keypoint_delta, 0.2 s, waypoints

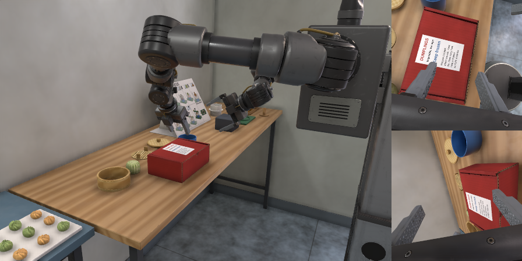R 90 334 1219, -75 53 40, 47 85 -25, 110. L -58 356 1104, 27 82 51, 88 0 -47, 64. Base. Camera 549, 0 31 95, 100 -2 0

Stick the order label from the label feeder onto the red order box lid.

R500500500 L489479481537498481467499519 B500500500
